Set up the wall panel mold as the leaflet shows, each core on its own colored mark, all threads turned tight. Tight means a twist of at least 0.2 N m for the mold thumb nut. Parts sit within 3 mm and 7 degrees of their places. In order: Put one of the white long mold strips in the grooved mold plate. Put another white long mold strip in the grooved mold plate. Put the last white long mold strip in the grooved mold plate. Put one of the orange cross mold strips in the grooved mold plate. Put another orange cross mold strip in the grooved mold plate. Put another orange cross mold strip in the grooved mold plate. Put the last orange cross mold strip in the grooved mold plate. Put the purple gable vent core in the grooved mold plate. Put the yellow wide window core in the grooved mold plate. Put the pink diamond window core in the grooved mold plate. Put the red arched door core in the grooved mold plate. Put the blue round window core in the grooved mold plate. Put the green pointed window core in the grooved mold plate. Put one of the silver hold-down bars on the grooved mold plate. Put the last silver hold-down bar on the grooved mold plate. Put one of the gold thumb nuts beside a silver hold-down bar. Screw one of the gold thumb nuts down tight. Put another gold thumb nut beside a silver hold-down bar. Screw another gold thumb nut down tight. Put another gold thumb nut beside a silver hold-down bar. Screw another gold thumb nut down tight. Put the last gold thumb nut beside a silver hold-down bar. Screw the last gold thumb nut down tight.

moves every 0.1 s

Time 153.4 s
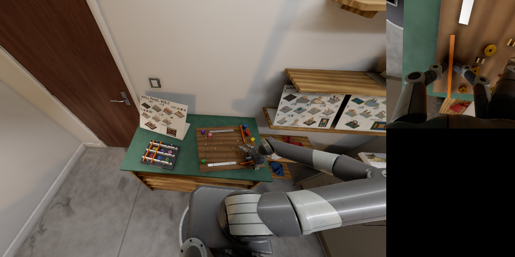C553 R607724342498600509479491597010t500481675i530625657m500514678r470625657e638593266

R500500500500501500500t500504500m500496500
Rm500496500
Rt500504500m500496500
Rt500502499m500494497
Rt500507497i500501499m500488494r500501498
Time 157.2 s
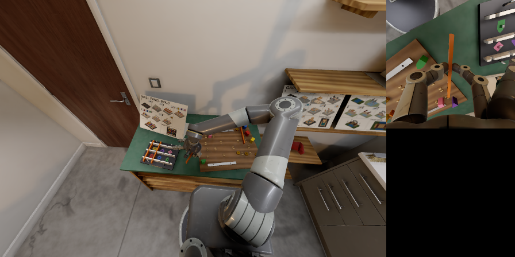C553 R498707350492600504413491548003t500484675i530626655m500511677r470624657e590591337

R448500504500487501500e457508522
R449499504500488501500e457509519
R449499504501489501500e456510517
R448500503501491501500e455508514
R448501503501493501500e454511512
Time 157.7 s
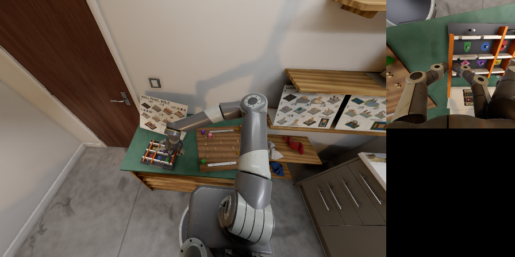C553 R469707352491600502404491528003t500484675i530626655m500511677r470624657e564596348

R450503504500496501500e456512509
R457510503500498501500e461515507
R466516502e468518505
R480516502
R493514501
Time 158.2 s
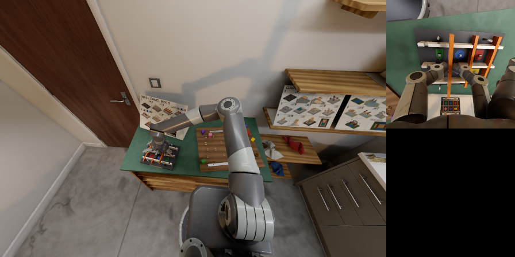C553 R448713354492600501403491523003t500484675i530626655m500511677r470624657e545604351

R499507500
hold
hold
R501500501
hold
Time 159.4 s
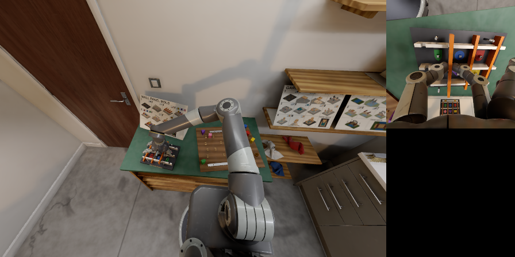C553 R448715354491600502403490524003t500484675i530626655m500511677r470624657e544605352

R499504500503501496500
R498506500
R499508500
R501510499
R501510499
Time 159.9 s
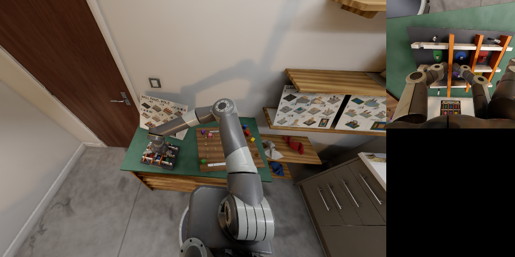C553 R447719354494600504403493524003t500484675i530626655m500511677r470624657e540606352

R500509500
R500507500
R500506500
R500505500
hold
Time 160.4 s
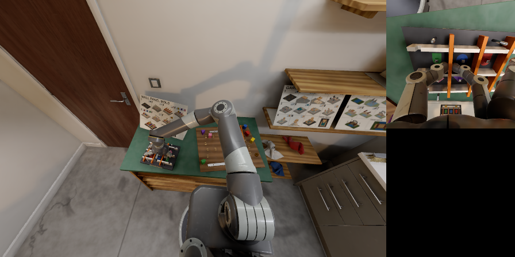C553 R447723354494600505403493524003t500484675i530626655m500511677r470624657e539608352

hold
Rt500505498m500492497
R500500500t500502499m500497499
R500499500t500499500m500501500
Rt500498500m500502500
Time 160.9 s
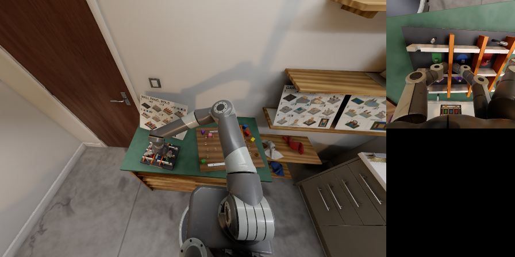C553 R447723354494600505403493524005t500484675i530626655m500512678r470624657e539608352

R500499500t500497500m500503500
R500497500t500496500m500504500
R500489500t500487500i500499501m500514500e505498500
R503482501t500489500e506491499
R517479504e517483498
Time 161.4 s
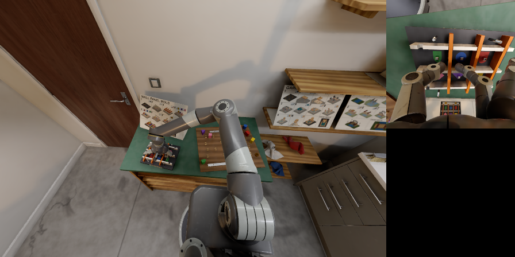C553 R448718355494600505403493524026t500474675i530626656m500523678r470624657e541606352

R533480508i500499501e533481497
R545487513e543486496
R551494515t500499501e546490494
R552499515499499500500e546492492
R552500514e544491489
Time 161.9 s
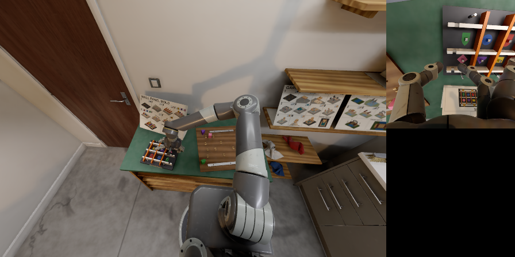C553 R472712361493600505403493523034t500470676i530625657m500527678r470624657e564598349

R552500514499498499500e544492487
R553500515e543493485
R553500515500498500500e541493483
R552501515500498500500e540494481
R552501514499498500500e537495480
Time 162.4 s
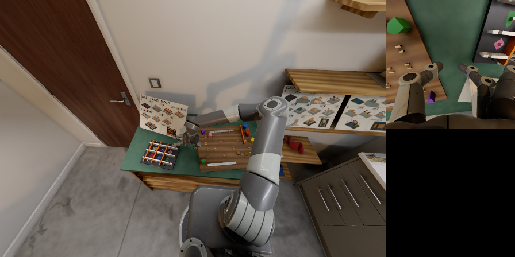C553 R501712369493600504402492520034t500470676i530625657m500527678r470624657e587595340

R552500515499497500500e534494479
R553500515500497500500e531493478
R553500515500497500500e529496478
R553500515499497500500e527499479
R552500515499498500500e525499479
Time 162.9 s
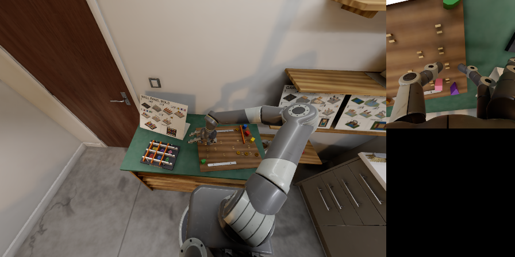C553 R530712378492600502401491514034t500470676i530625657m500527678r470624657e605592327

R552500514500498500500e522500480
R552500515500497500500e520501481
R552500515500497500500e517502483
R552500515500498500500e516502483
R552500514499498500500e514504485
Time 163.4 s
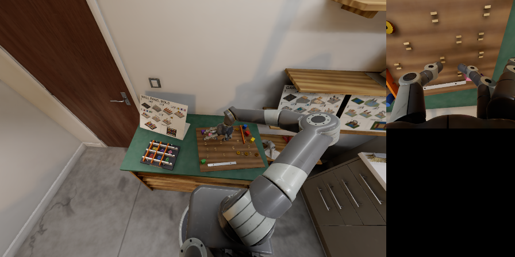C553 R559712386491600502401491508034t500470676i530625657m500527678r470624657e616593316

R553500514499498499500e512506488
R553500515500498499500
R553500515500498500500
R551500515e508509493
R551501515e506509495
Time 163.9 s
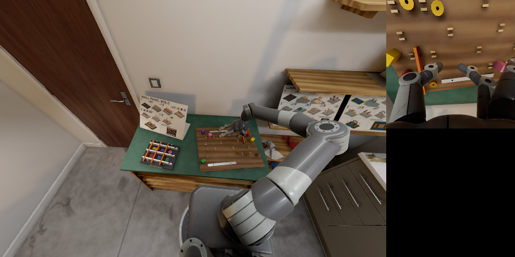C553 R589713394490600500401490505034t500470676i530625657m500527678r470624657e622597311

R548502514e504510498
R542502512e503510499
R530504508e501509502
R518504505
R507503502
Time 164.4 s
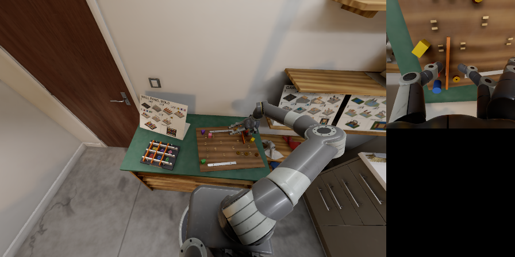C553 R608714399490600500401490505034t500470676i530625657m500527678r470624657e623602311

hold
R500500500
hold
R500501500t500505500m500497501
R499508500t500506500m500496501
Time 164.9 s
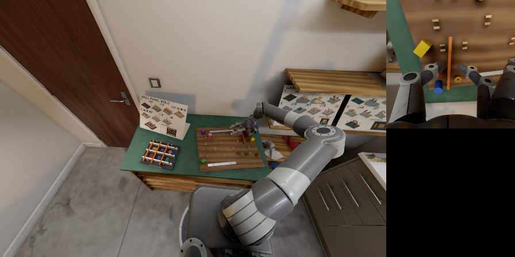C553 R609715399491600500401491505031t500472676i530625657m500526678r470624657e624602311

R499516500m500496500
R500519500t500506500m500494500
R501517500t500506500m500494500
R500513500t500506500m500495500
R500508500t500506500m500494500
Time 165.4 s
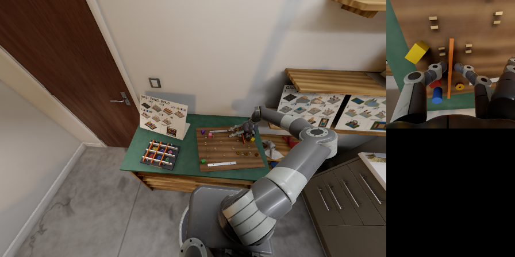C553 R609724399491600500401491505015t500480676i530625657m500518678r470624657e623608313

R500504500t500506500m500494500
Rt500506500m500494500
Rt500506500m500494500
R500500500500499500500t500503500m500494500
R500500500500500500500t500508496i500498501m500487494r500499501
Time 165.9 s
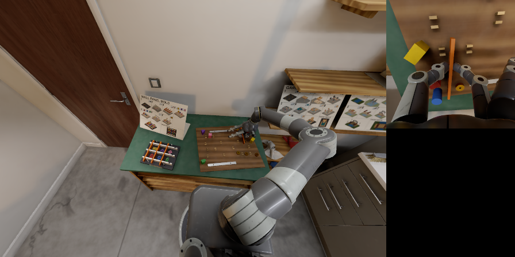C553 R609724400491600500401491504004t500485677i530625657m500513680r470624657e623608313

Rt500516492i500495505m500474486r500497503
Rt500523487i500493506m500465478r500494505
Ri500492506m500466480r500492506
Rt500523489i500492506m500465480r500492506
Ri500492506r500492506
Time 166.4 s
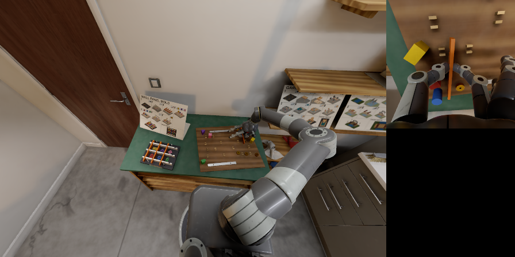C553 R609724399491600500401491505001t500487675i530614665m500511678r470615664e623608313

Ri500492505r500492505
Ri500492505r500492505
R500500499i500492505r500492505
R499500499i500492505r500494504
Ri500492505r500494504
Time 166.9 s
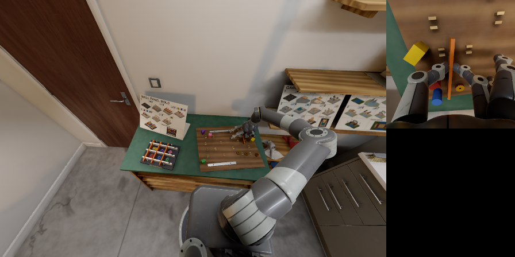C553 R608724399491600500401491505001t500487675i530602673m500511678r470604671e623608313

Rr500494504
Ri500497501r500493504
Rr500493504
Ri500512493r500514492
Ri500514492r500514492
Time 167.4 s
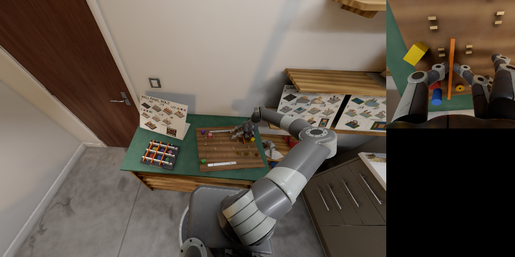C553 R608724399491600500401491505001t500487675i530604672m500511678r470605672e623608313

Ri500514492r500514492
Ri500513491r500513491
Ri500511491r500512490
Ri500507494r500509493
Ri500505496r500508493
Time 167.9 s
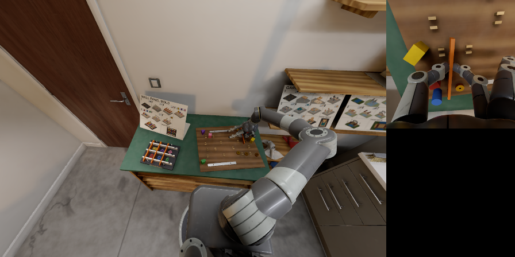C553 R609724399491600500401491505001t500487675i530618663m500511678r470623659e623608313

hold
hold
hold
R500492500e502498497
R499484499
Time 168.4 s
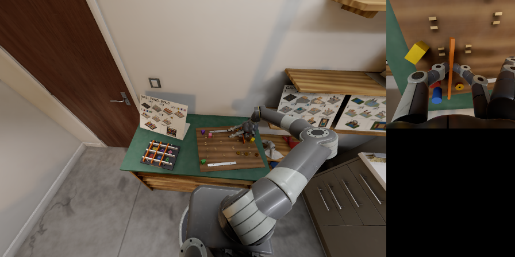C553 R609722399491600500401491505001t500487675i530621660m500511678r470627655e623608312

R494474497
R485469495
R470474490
R457484485e498481495
R451492483e498489498
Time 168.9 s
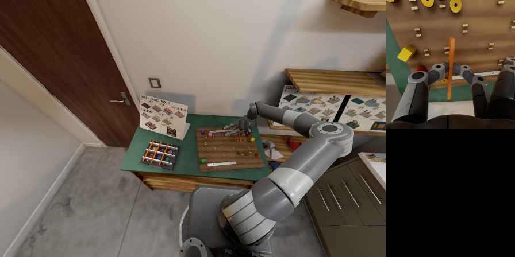C553 R594710394491600501401491505001t500487675i530622660m500511678r470627655e623596309

R451497483500501500500
R450500483
R450500483499502501500e493494507
R450500483499502501500e492496509
R450500483500502500500e490496511
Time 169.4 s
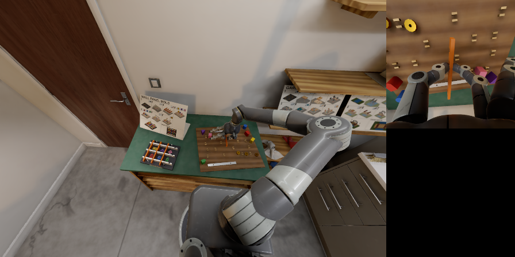C553 R566710384491600501401491508001t500487675i530622660m500511678r470627655e619592312

R450500482500502500500
R450500482500503501500
R450500483500503501500
R450500483500502501500e484500517
R450499483500502501500e483502518
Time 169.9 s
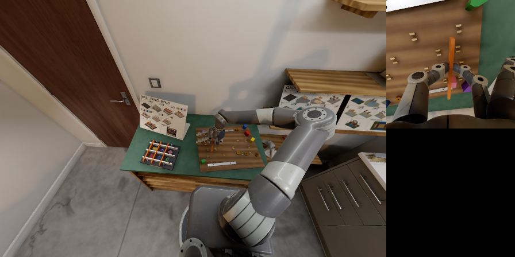C553 R538710375491600502401491514001t500487675i530622660m500511678r470627655e611589320

R450499482500503500500e480502520
R451500482500503500500
R450500482500502501500
R450500483500502501500e471505522
R450500483499503501500e470507522
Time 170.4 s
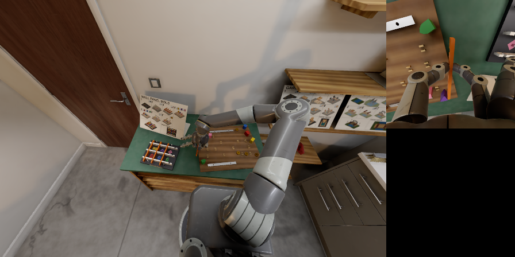C553 R510710365491600502402491519001t500487675i530622660m500511678r470627655e597590332

R451500483e468507521
R451499483500502500500e467506520
R450499482501502500500e463507520
R450500482e461506518
R451500483500501501500e460508516
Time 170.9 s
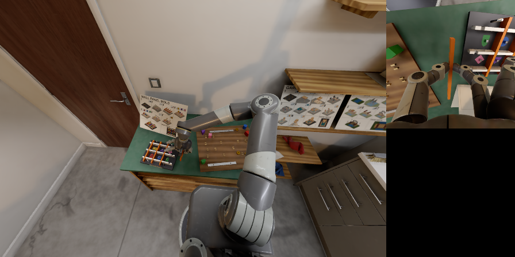C553 R483710355491600502403491523001t500487675i530622660m500511678r470627655e577593344

R451501483e459511515
R456504484e460510512
R463508487e465511509
R476510492e477511506
R488510496e487511504
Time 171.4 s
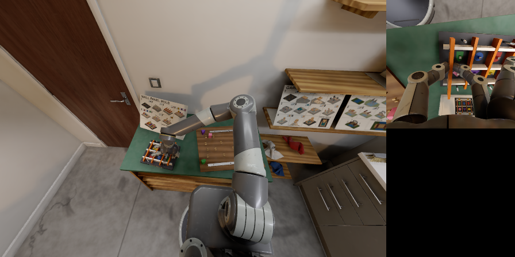C553 R463714349491600502403491523001t500487675i530622660m500511678r470627655e558599350

R497506498
hold
R500500500
R500500500500501500500
hold
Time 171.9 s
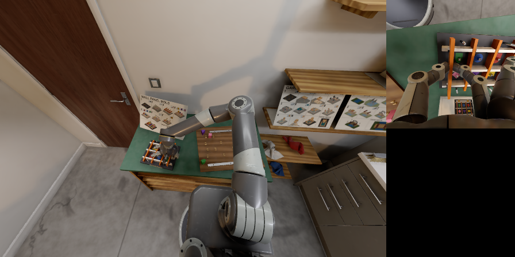C553 R462715348491600502403491524001t500487675i530622660m500511678r470627655e556601350

hold
R502501501501499501500
R503504501502499502500
R502507500
R500508499
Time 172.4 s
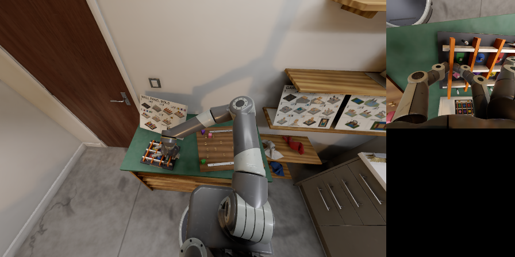C553 R463717349489599504403488523001t500487675i530622660m500511678r470627655e558602350

R499509499
R500510500
R501509501
R501507501
R500506500
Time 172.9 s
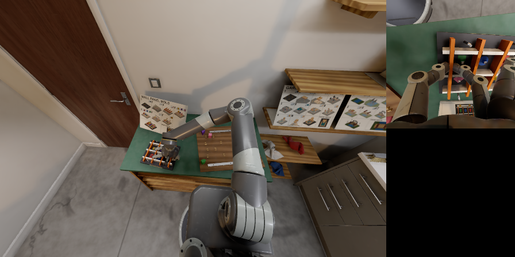C553 R463722349489599504403489523001t500487675i530622660m500511678r470627655e556604351

R500505499
hold
R500501500
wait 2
R500500500t500512495i500502498m500481491
Rt500501500i500501500m500499500
R500499500t500498500i500501500m500501500
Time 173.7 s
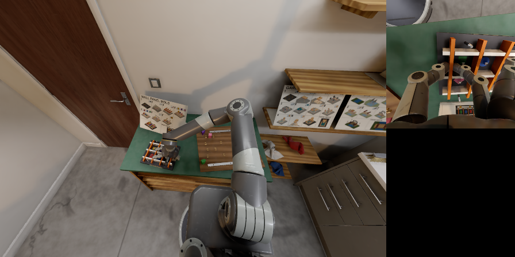C553 R463723349489599504403489523003t500486676i530621660m500513679r470627655e556605351

Rt500497500m500502500
R500499500t500496499m500503499
R500497500t500492499m500507499
R500490500t500484500i500502498m500516500r500499501
R502483502t500477500i500503497m500522500e506492498
